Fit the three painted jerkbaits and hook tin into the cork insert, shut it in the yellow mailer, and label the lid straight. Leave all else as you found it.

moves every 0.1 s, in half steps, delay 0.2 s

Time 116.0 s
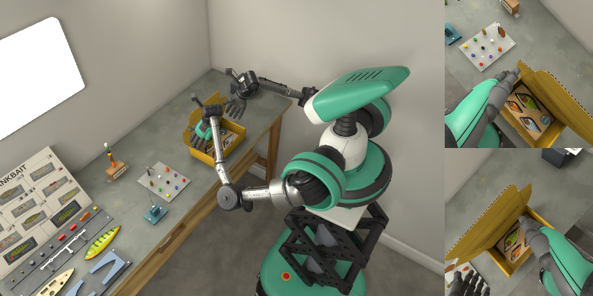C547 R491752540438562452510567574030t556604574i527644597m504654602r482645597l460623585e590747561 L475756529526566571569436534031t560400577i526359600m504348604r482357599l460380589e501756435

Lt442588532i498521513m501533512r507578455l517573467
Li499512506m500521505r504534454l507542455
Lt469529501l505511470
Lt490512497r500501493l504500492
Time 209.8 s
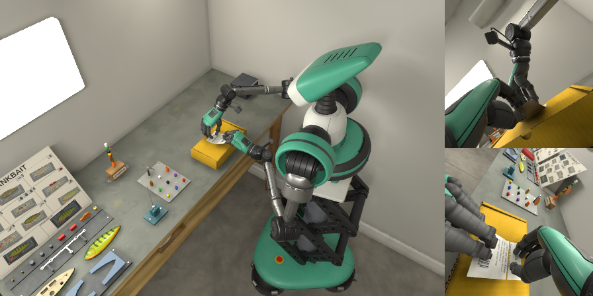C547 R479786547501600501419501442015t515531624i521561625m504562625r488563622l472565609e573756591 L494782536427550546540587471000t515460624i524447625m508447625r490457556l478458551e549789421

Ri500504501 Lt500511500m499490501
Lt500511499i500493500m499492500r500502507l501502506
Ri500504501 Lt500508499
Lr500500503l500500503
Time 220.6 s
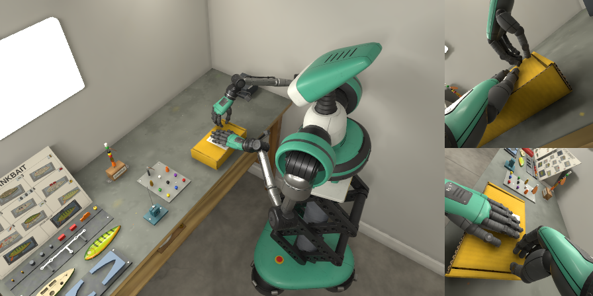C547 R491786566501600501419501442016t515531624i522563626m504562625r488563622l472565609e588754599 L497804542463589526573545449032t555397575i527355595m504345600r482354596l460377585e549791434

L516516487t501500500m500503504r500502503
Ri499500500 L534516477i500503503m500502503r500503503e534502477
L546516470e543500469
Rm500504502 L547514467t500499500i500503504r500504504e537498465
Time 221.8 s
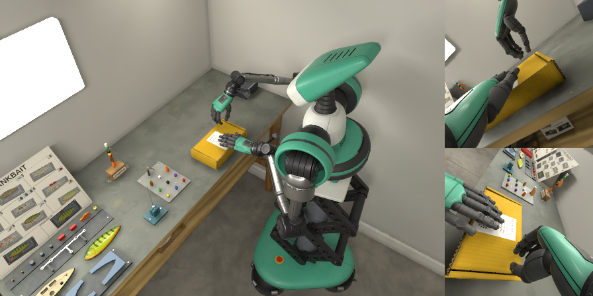C547 R490780565502600501419502442018t515531624i521563626m504566627r488563622l472565609e585753599 L505798530464590525574544449027t556396574i527359600m504350604r482358600l460378586e555790423

R457460440497500503500 L474466429m500499498
R464466450498500505500 L484480461m500498497
R479480470 L495494489i500499500m500497497
R493492490 L500500500
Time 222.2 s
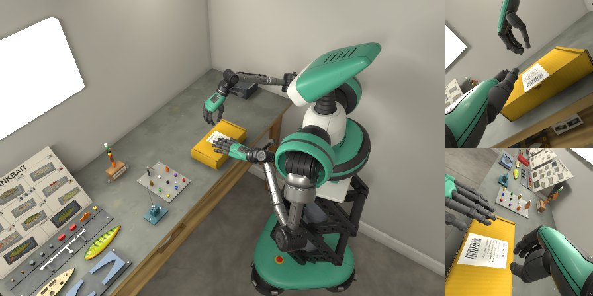C547 R481770553500600499419499442016t515532624i521562626m504563625r488563622l472565609e573750594 L500790514464590526574544449029t555396574i527357597m504348604r482355597l460378586e552784408

hold
Lm500499498
Lm500500499
Lm500501500
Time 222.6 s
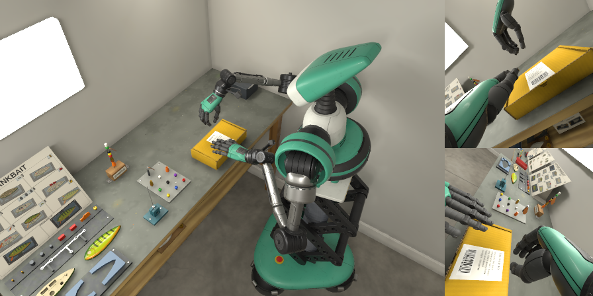C547 R478767548498600498419497442016t515532624i521562626m504563625r488563622l472565609e570750592 L499789511464590525574544449030t555396574i527356597m504346602r482355597l460378586e552783406

hold
hold
hold
R514490512t500495500i500505500m500505500r500505500l500505500
R528478525t500489500i500511500m500510500r500510500l500510500
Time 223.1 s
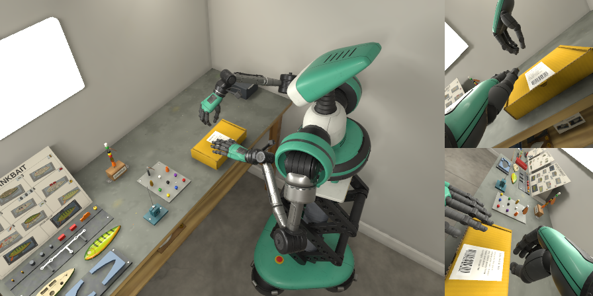C547 R478767548498600498419497442016t515532624i521562626m504563625r488563622l472565609e570750592 L499789511464590525574544449030t555396574i527356597m504347602r482355597l460378586e552783406

R540470537t500484500i500516500m500515500r500514500l500513500e534486529
R544468542t500482500i500518500m500516500r500517500l500517500e539484531
R547466543t500482500i500518500m500517500r500517500l501514500
R546466541m500512500r500513500
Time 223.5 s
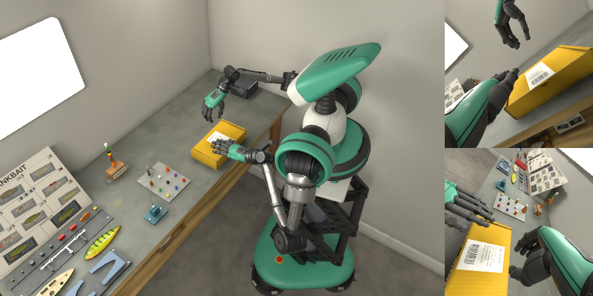C547 R483763553497600498419497442035t515522624i521572626m504572625r488572622l472574610e574748596 L499789511464590525574544449030t555396574i527356597m504347602r482355597l460378586e552783406

R540470537
R530476531l500504499
R518486516
Rl499503499
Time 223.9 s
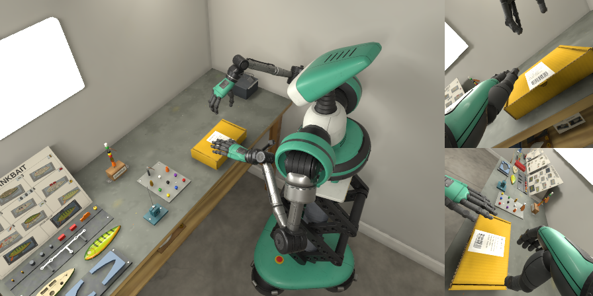C547 R492756562497600498419497442069t515505624i521589626m504589625r488589622l473588609e583745602 L499789511464590525574544449030t555396574i527356597m504347602r482355597l460378586e552783406

R500500500
hold
hold
B491500500
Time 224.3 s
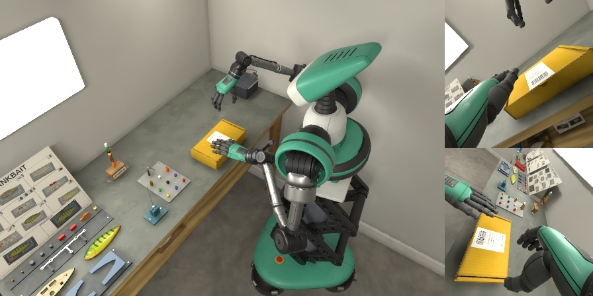C547 R495754564497600498419497442070t515504624i521589626m504589625r488590622l473591609e585745603 L499789511464590525574544449030t555396574i527356597m504347602r482355597l460378586e552783406

B476500500
B462500500
B452500500
B448500500
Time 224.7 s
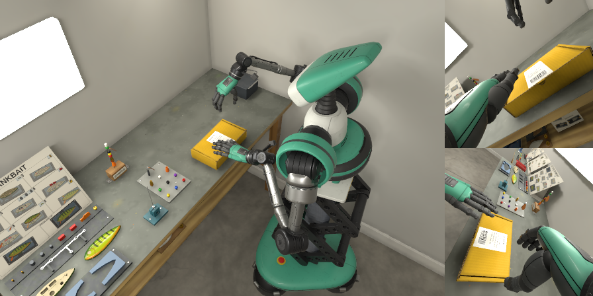C547 R497755563498600498419498442070t515504624i521590626m504589625r488590622l473590609e589745601 L502790510465590525574543449030t555396574i527356597m504347602r482355597l460378586e556783404

B451500500
B460500500
B474500500
hold
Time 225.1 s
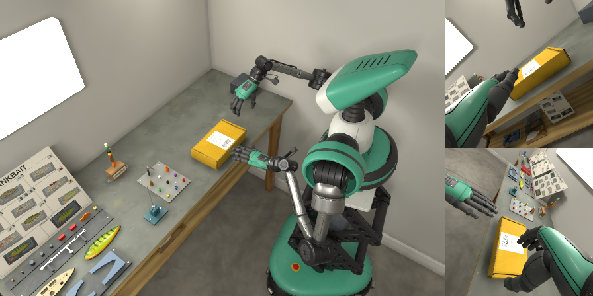C547 R516754553497600499419497442070t515504624i521589626m504589625r488590622l473590609e608745591 L520789501464590525574544449030t555396574i527356597m504347602r482355597l460378586e575783395

hold
hold
hold
hold
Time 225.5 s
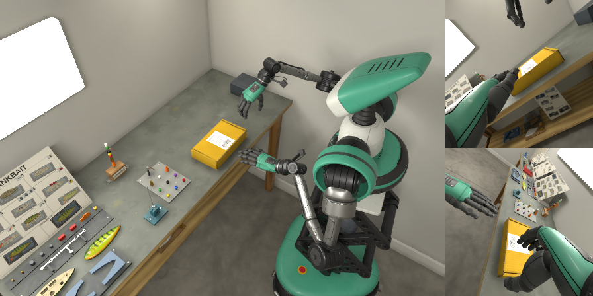C547 R523754549497600499419497442070t515504624i521590626m504589625r488590622l473590609e613745588 L528789497464590525574544449030t555396574i527356597m504347602r482355597l460378586e581783392

hold
hold
hold
hold
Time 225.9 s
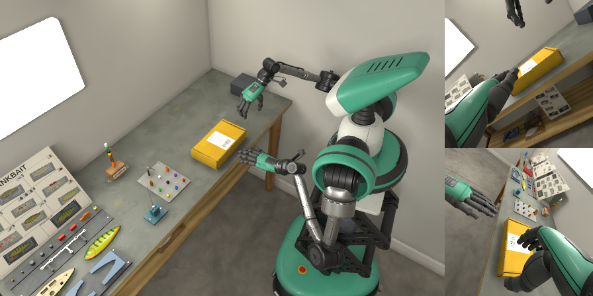C547 R524754549497600498419497442070t515504624i521590626m504589625r488590622l473590609e613745588 L528789497464590525574544449030t555396574i527356597m504347602r482355597l460378586e581783392

hold
hold
hold
hold
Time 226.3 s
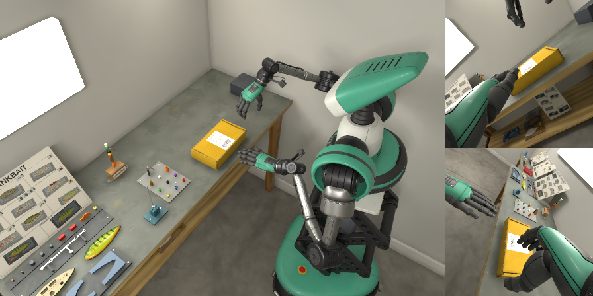C547 R523754550498600498419497442070t515504624i521589626m504589625r488590622l473590609e613745588 L528789497464590525574544449030t555396574i527356597m504347602r482355597l460378586e580783392

hold
hold
hold
hold
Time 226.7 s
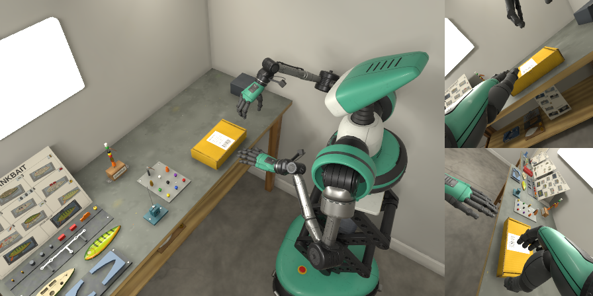C547 R523754550498600498419497442070t515504624i521589626m504589625r488590622l473590609e613745588 L528789497464590525574544449030t555396574i527356597m504347602r482355597l460378586e580783392

hold
hold
hold
hold
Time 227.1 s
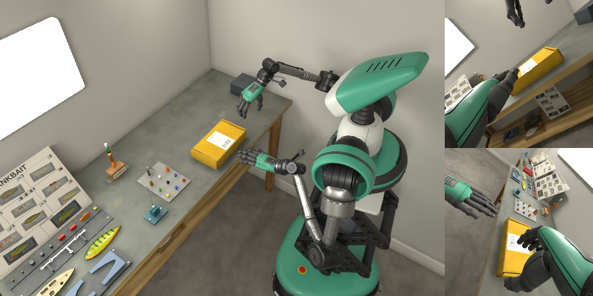C547 R523754549498600498419497442070t515504624i521590626m504589625r488590622l473590609e613745588 L528789497464590525574544449030t555396574i527356597m504347602r482355597l460378586e580783392

hold
